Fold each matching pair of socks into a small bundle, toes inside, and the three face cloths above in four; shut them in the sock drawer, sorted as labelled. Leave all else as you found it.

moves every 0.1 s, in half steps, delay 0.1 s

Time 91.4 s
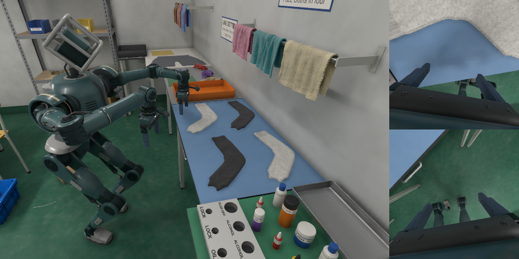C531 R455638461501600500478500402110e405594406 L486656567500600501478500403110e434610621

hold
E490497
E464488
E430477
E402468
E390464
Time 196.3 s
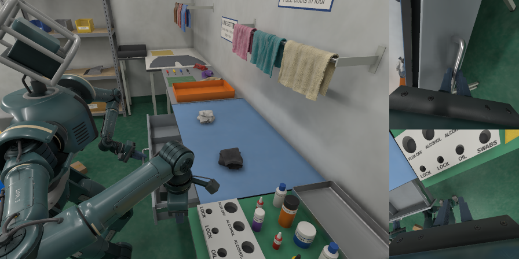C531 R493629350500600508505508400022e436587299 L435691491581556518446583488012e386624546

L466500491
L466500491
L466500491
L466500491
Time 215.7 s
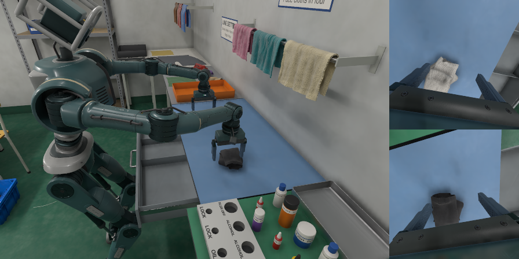C531 R538646437500600500402500479110e480581391 L515647541500600500402500480110e443585559

R508502520512512501500 L504502517512512501500
R510504531520520500500 L506504528518518500500
R512506539524524501500 L508508537524522501500
R515508542526526502500 L509512543526524502500
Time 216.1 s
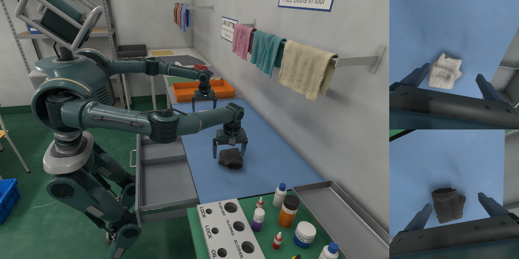C531 R540647442500599511401501489110e480582392 L516647546500599510401501490110e444584558

R514514546526526502500 L510516545526526502500
R514520546527526500500 L510522547527526500500
R512526546525524499500 L510526547525524499500
R510528539521520498500 L509532543521518498500
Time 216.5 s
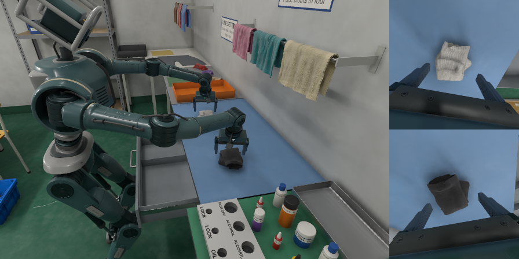C531 R543650451503596529400500508110e480587394 L518651555503596529400500508110e445584556

R508528530515514499500 L507530532515514497500
R505518515509508498500 L504518517509508498500
hold
L500500502
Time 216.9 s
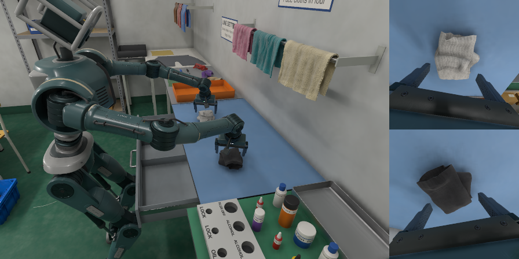C531 R544654457506593537401500517110e479591395 L520656561507593537401500517110e445587556

hold
R500502500 L500502500
R502510500 L500510498
R502520498 L500520498
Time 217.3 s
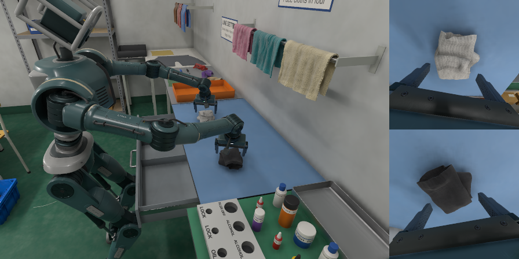C531 R544655456507593537401500517110e479591395 L520656561507593537401500517110e445587556

R504528499 L500528498
R504530499498500502500 L500530498
R504528499 L500528498
R505526497 L500526500
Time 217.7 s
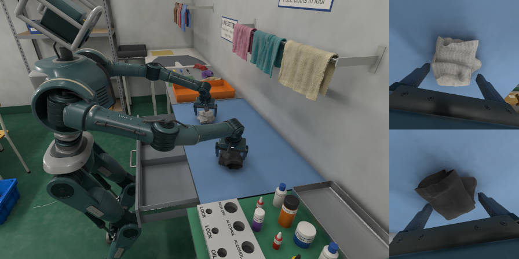C531 R545660456506593536401500517110e479594398 L520662561506593537401500517110e445590554

R502516498 L500516500
hold
hold
hold
R500500500500500500497 L500500500500500502497
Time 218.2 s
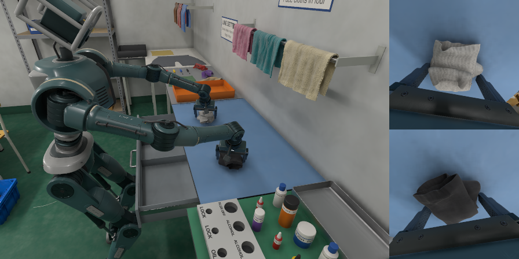C531 R546663456506593536401500517110e479595400 L520664561507593537401500517110e445592553

R500500500500500500496 L500500500500500502496
L500500498500500500500
R500500500500500500497 L500500500500500500497
hold
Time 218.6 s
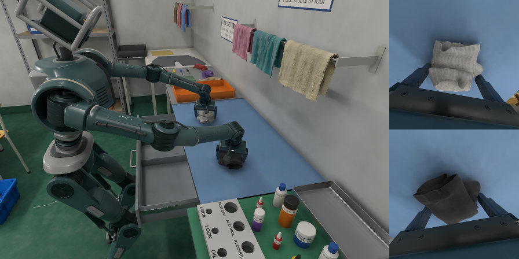C531 R546663456506593536401500517106e479595400 L520664560506593537401500517106e445592552

R500500500500500500497 L500500500500500500497
hold
R500500500500500500497 L500500500500500500497
hold
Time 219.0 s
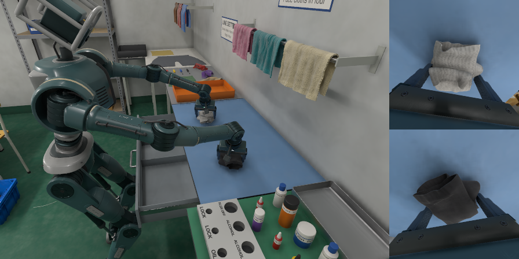C531 R546663456506593536401500517100e479595400 L520664560506593537401500517100e445592552

R500500500500500500497 L500500500500500500497
hold
R500500500500500500497 L500500500500500500497
hold
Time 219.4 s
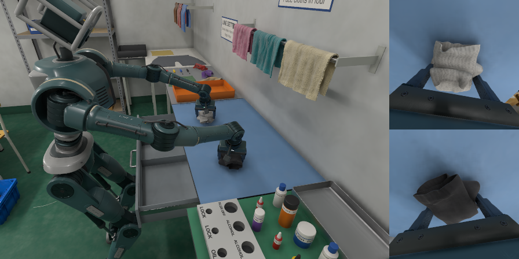C531 R546663456506593536401500517094e479595400 L520664560506593537401500517094e445592552

R500500500500500500497 L500500500500500500497
hold
R500500500500500500497 L500500500500500500497
hold
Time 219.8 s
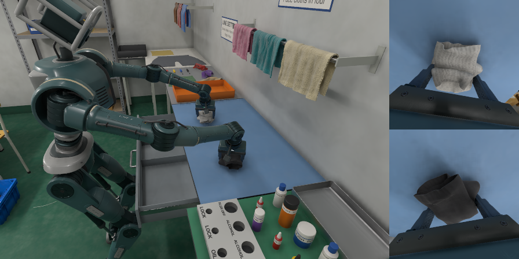C531 R546663456506593536401500517088e479595400 L520664560506593537401500517088e445592552

R500500500500500500497 L500500500500500500497
hold
R500500500500500500497 L500500500500500500497
hold
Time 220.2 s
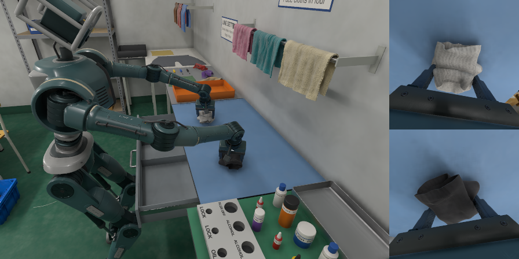C531 R546663456506593536401500517082e479595400 L520664560506593537401500517082e445592552

R500500500500500500497 L500500502500500500497
hold
R500500500500500500497 L500500500500500500497
hold
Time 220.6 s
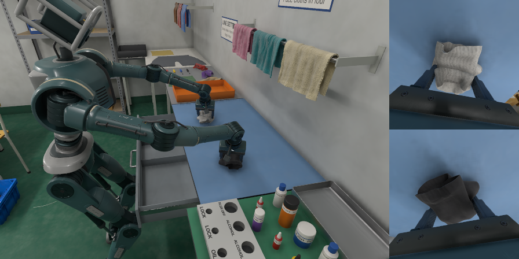C531 R546663456506593536401500516076e479595400 L520664561506593537401500517076e445592552

R500500500500500500497 L500500500500500500497
L500500500
R500500500500500500497 L500500500500500500497
hold
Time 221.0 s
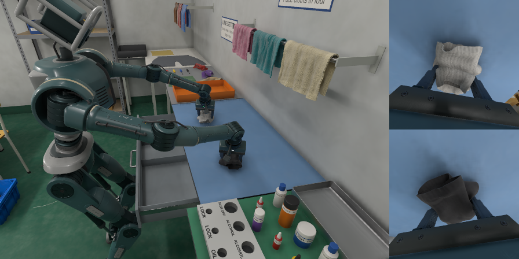C531 R546663456506593536401500516070e479595400 L520664561506593537401500517070e445592552

R500500500500500500497 L500500500500500500497
hold
R500500500500500500497 L500500500500500500497
hold
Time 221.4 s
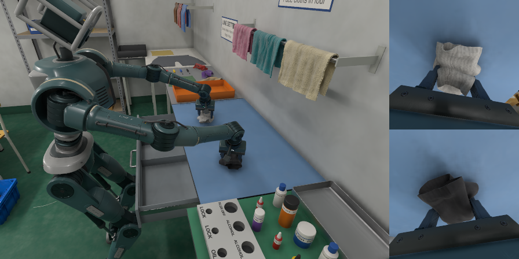C531 R546663456506593536401500516065e479595400 L520664560506593537401500517064e445592552

R500500500500500500497 L500500500500500500497
hold
R500500500500502500497 L500500500500500500497
hold
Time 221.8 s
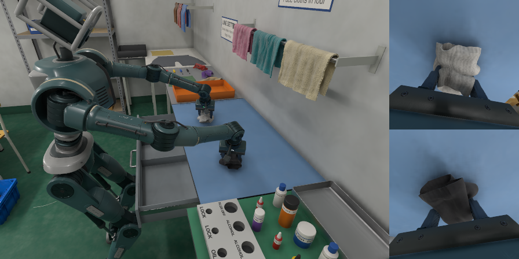C531 R546663456506593536401500516059e479595400 L520664560506593537401500517059e445592552

R500500500500500500497 L500500500500500500497
hold
R500500500500500500497 L500500500500500500497
hold
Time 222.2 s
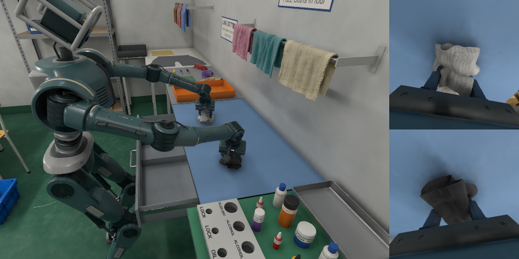C531 R546663456506593536401500517050e479595400 L520664560506593537401500517050e445592552

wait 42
R500502500 L500502502
R500504502 L500504502
L500506502
R502504502 L502506502
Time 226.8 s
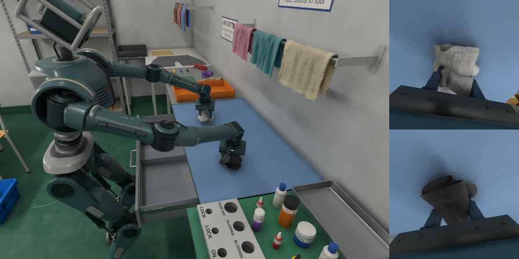C531 R546663456506593536401500517050e479595400 L520665561506593537401500517050e445592552

L502506502
R500504502 L500508502
hold
L500506502
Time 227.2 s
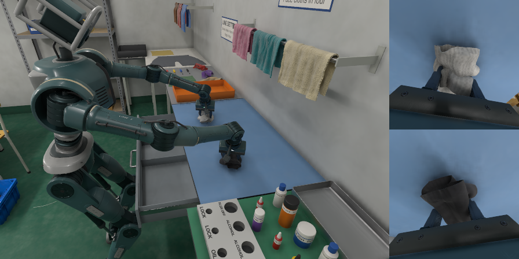C531 R546663456506593536401500517050e479595401 L520665561506593537401500517050e446592552

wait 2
R500504500500500500497 L500506502500500500497
R500504500500500500508 L500506502500500500496
R500506502500500500508
L500506502500500502497
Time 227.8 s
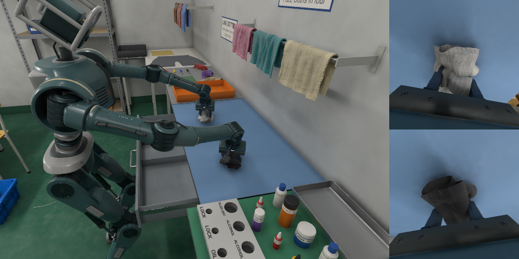C531 R546663456507593537401500517048e479595401 L520665561507593537401501517046e445592552

R500506500500500500508
R500506500 L498508500500500502497
R500506500500500502497
L498508500500500500497
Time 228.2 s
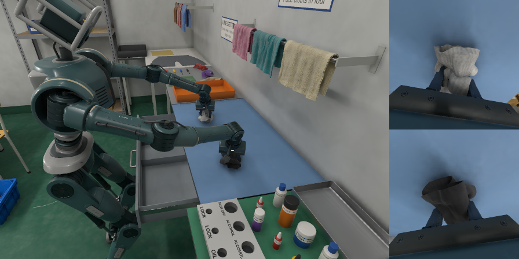C531 R546663456507593537401500517045e479596400 L520665561506593537401500517041e446592552

R500506500500500500497
L500508502500500502497
R500506500500500500497
L498508500500500502497
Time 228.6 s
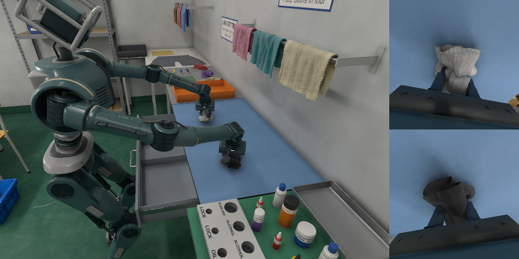C531 R546663456507593537401500517040e479596401 L520665561507593537401500517036e445592552

R500506502498500502497
L498508502500500500497
R500506500500500500497
R500506500 L500506500500500502497
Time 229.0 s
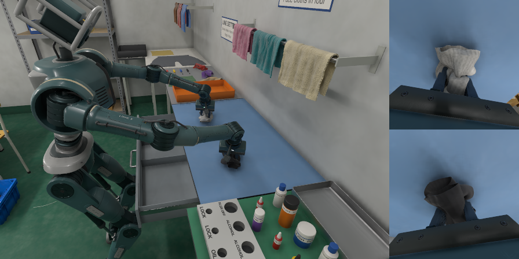C531 R546663456506593536401500517034e479595401 L520665561507593537401501517031e445592552

R500506500500500500497 L500508500
L500508500500500502497
R500508500500500502497
L498508502500500500497
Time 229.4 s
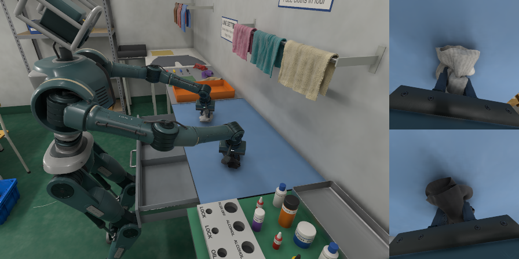C531 R546663456507593537401500517029e479596401 L520665561506593537401500517026e446592552

R498506500500500500497
hold
R500508500498500500497
hold
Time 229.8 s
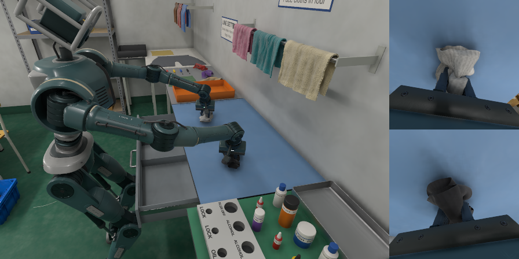C531 R546663456507593537401500517025e479596400 L520665561507593537401501517024e445592552

hold
R502502500500500500500 L502502500500500500500
hold
hold
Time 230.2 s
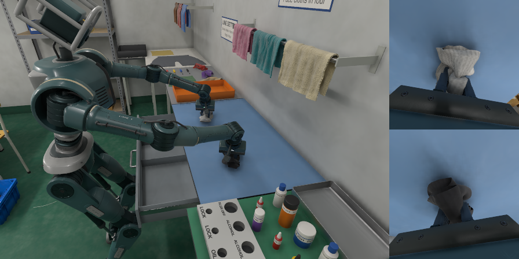C531 R546663456507593537401500517023e479595401 L520665561507593537401501517024e445592552

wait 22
R498490502 L496490499
R493478503 L492478498
R489464502 L490464498
R487458503 L486458499500500502500
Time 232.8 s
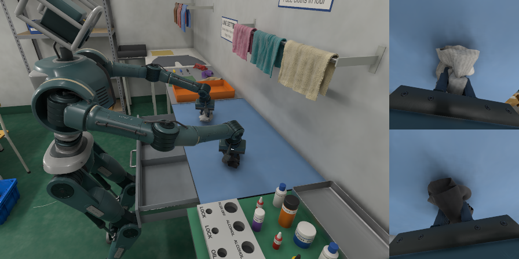C531 R545660457507593537401500517023e479593397 L519662561507593537401501517024e444590556

R483460504 L484458497
R489476506 L488476497
hold
hold
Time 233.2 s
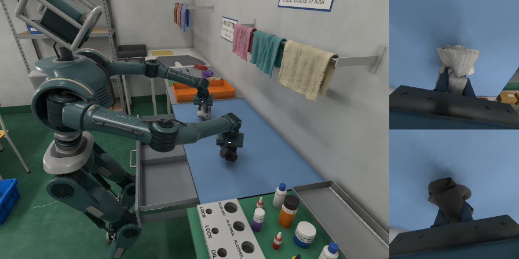C531 R542654457507593536401501517023e479591393 L517655560506593537401500517024e442587559

hold
L500500500
hold
hold
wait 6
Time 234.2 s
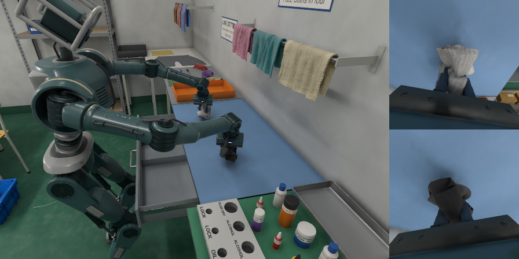C531 R542654458507593537401500517023e479591394 L517655560506593537401500517024e442587559

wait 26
R491496504 L492496500500500500497
R481492510500498500500 L484492500498498500496
R472488514 L477488503498498500509
R467486519498498500500 L472486504498496502500
R462484522498496500500 L467486503498496502500
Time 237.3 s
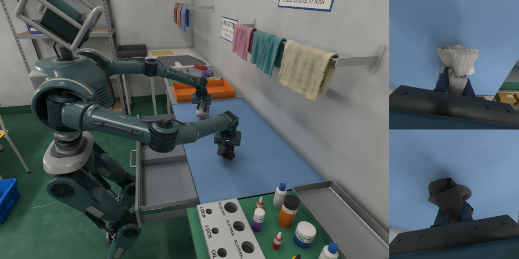C531 R539653459506593536401500516023e479590392 L514654561506593536401500516023e440586562

R455484527 L463484502
R448484530500496502500 L456484503496496499500
R443482535500496502500 L452482502496496501500
R440482538500494500500 L448484503496494501500
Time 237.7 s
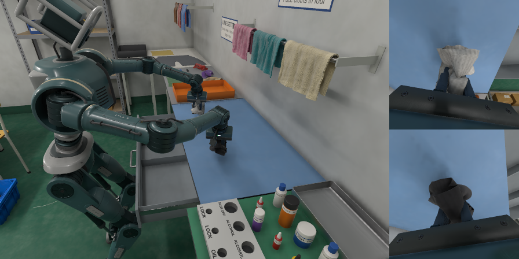C531 R530650465505593536401500514023e479588389 L506651561505594534401501514023e435585569

R436484539500494500500 L448486503496494501500
R436488539500494502497 L446488502496494501509
R436490539498494502496 L446490502496496501500
R436492541 L446492502496496501500
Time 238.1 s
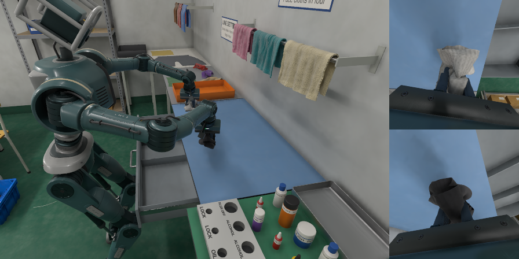C531 R517646473504593535400500510021e479587388 L495648562504595532400501510023e426584577

R436492541500494500500 L446494504496494501500e459492528
R436494541500494502500 L446496502496494501500e459492526
R436496541500494502500 L448496503496494501500e460492524
R436498541 L448500503496496501500e460492522
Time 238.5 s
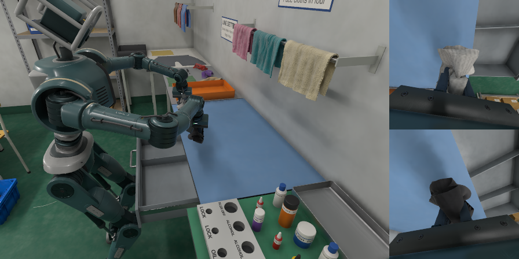C531 R503645481502594535400500506020e480586391 L484646562502596529400501506023e418582583

R436500541498496500500 L448502503496496501500e456498521
R438504542498494500500 L447504501496496501500e457500519
R438506542498494500500 L447506501496494501500
R436510541500494502500 L449510501496494501500
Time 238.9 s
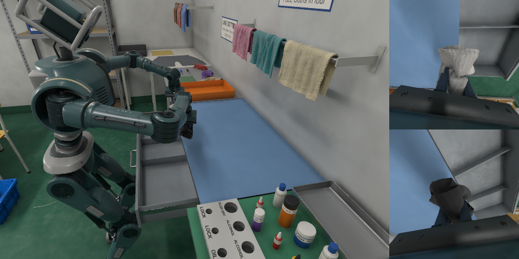C531 R490645490501594534400500503020e481585398 L473647563501597526400500503023e409581587

R436510541500496502500 L449512501496496501500
R437512543498496500500 L448514503496496501500
R439514544498496500500 L449514501494496501509
R440516542500496500500 L451518501494496501500
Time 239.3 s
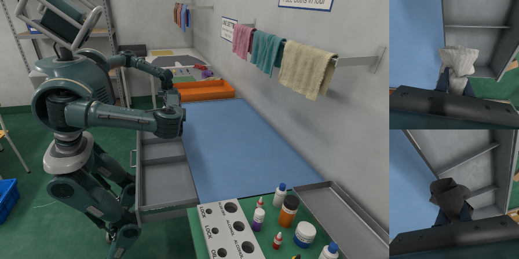C531 R477647498500595533400500500020e481587407 L462649563500597523400500499023e400582590

R444518539500496500500 L453518500496496501500
R447516535500496500500 L457518501498496500500
R454516533498496500500 L461518502498496500500
R461514528 L467516501496496499500
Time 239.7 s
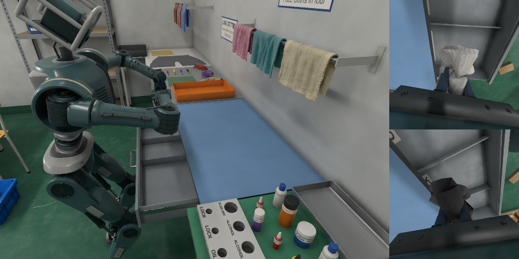C531 R465651507499595532400500497020e479590416 L452653563499598520400500497023e391581592

R468514524500496500500 L471514500
R471512518 L478512499498498502500
R476510515500498500500 L482508500
R488504510 L490506500
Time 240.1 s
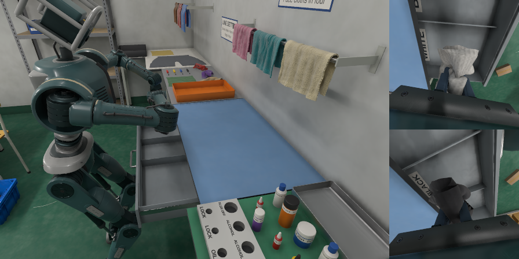C531 R458654512498595531400500494020e477592423 L446656563499598518400500494023e386581593

R497502503
L500500500
hold
hold
hold
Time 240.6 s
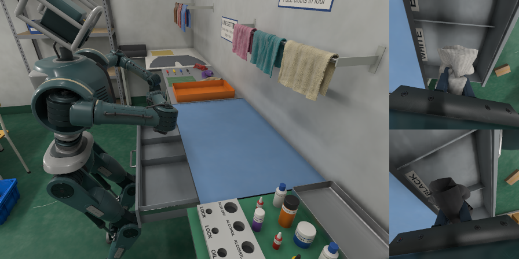C531 R456655513498595531400500494020e477592425 L445656563499598517400500494023e385581593

R497512503 L497512503
R494528507 L494528507
R489546512 L490546510
R487558512e487522520 L489558512500500498500
R490566510e484530517 L490564510
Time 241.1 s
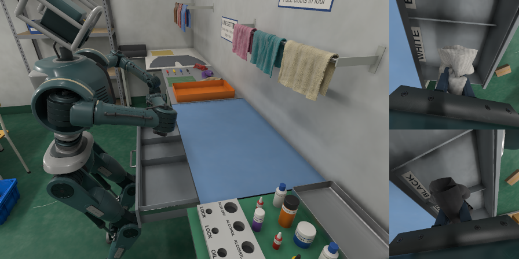C531 R455660515498595531400500494020e475595426 L443662564498598517400499494023e384582593

R490566506e483534513 L492566507
R493566503 L497566503
R496566501 L497568503
R498568502 L498568502
